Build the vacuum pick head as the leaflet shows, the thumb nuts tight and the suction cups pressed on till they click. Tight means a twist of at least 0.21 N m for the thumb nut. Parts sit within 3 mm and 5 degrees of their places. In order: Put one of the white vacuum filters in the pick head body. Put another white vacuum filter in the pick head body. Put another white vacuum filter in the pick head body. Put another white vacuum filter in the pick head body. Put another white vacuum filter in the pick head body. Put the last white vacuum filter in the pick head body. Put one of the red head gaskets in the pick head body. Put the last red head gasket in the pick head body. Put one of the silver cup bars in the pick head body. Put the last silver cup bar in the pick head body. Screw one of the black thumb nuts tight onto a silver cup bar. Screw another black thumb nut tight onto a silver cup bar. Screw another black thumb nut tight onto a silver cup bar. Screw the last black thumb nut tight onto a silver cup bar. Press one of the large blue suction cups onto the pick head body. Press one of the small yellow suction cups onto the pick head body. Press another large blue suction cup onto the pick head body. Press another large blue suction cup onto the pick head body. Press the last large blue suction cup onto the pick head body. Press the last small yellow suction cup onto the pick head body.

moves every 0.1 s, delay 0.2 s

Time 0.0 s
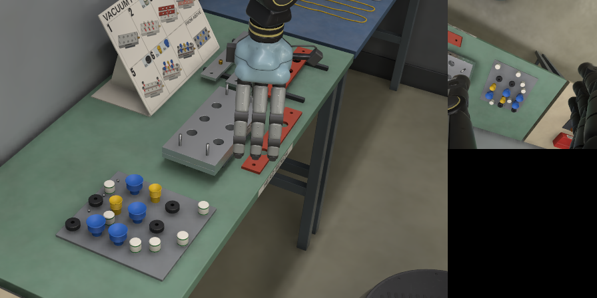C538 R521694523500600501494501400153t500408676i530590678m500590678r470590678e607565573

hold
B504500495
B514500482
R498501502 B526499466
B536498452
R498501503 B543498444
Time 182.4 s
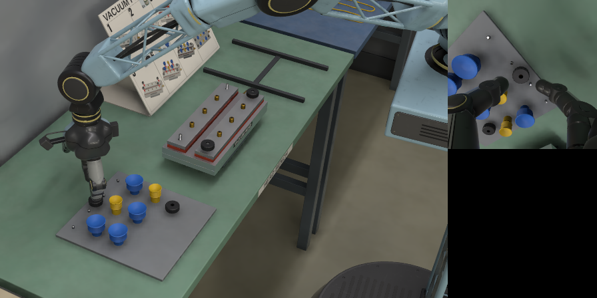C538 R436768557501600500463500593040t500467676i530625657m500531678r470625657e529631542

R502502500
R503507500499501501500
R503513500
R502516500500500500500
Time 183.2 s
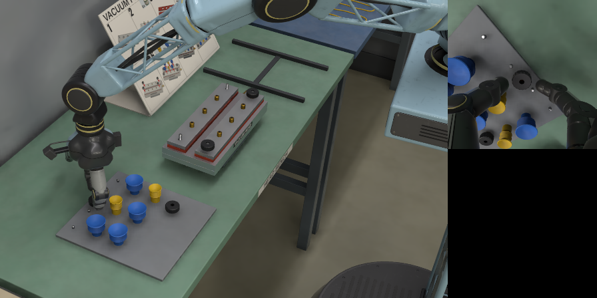C538 R437775557500600500464500593040t500467676i530625657m500531678r470625657e528634543

R500504500
hold
hold
Rt500502500m500498500
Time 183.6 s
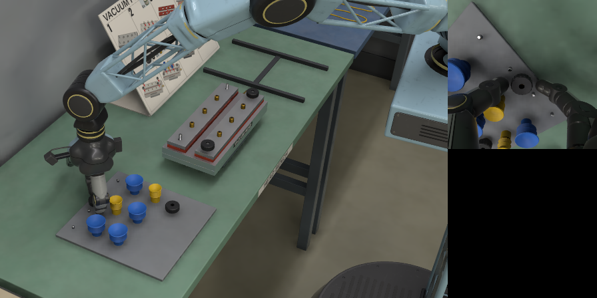C538 R438778557500600500464500593040t500467676i530625657m500531678r470625657e527637543

Rt500505500m500495500
hold
Rt500505500m500496500
Rt500505500m500496500
Rt500505500m500496500
Rt500501500m500499500
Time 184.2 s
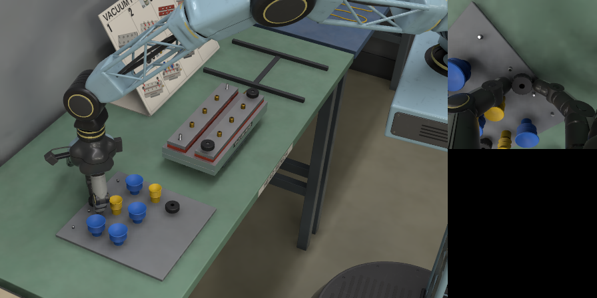C538 R438778557500600500464500593031t500472676i530625657m500526678r470625657e527637543

Rt500504498i500498502m500492497r500498502
Rt500508497i500494505m500486495r500494505
Rt500511496i500492507m500483494r500491508
Ri500493506r500492507
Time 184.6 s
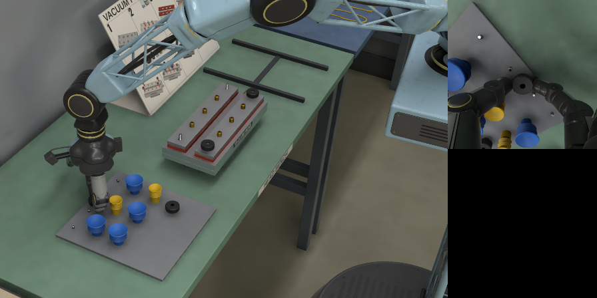C538 R438778557500600500464500593027t500474676i530624658m500524678r470624657e527637543

Rt500511497i500492506m500483495r500492506
Ri500491506r500492506
Ri500493505r500494504
Ri500492505m500483494r500498501
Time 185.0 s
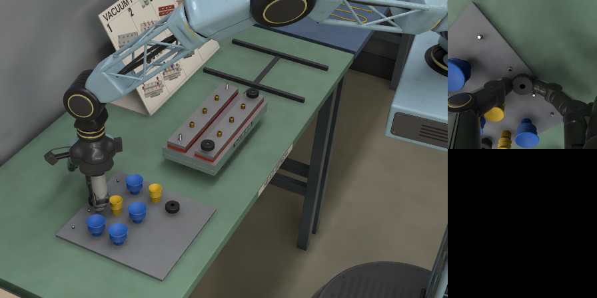C538 R438778557500600500464500593026t500475675i530614666m500523678r470612667e527637543

R500498500i500492505
R500491500
R500481500500499500500
R501469501500497500500i500497501
